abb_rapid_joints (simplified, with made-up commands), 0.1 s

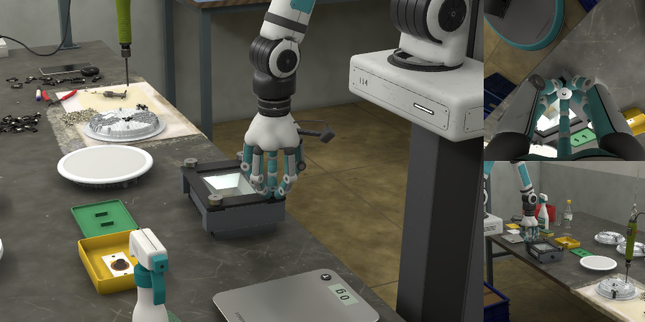R joints -3 21 137 -1 22 14, 409 19 88, 0 0 -100, 98 -18 0, 20, tips 0 -18 146, 17 -6 146, 10 15 146, -10 15 146, -18 -6 146. Torso joints 677. Camera 1080 1188 716, -42 -82 -39, -89 46 0
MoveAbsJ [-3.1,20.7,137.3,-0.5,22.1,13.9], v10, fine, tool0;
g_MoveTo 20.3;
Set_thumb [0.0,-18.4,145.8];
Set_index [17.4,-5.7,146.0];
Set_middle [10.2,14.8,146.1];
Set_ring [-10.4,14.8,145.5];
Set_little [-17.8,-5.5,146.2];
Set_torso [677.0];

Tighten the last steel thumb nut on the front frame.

MoveAbsJ [-2.9,20.4,137.7,0.4,21.8,38.4], v40, fine, tool0;
g_MoveTo 5.1;
Set_thumb [0.0,-10.9,142.0];
Set_index [4.8,-1.1,139.3];
Set_middle [3.5,4.4,139.9];
Set_ring [-4.1,5.6,139.6];
Set_little [-4.9,-3.2,139.3];
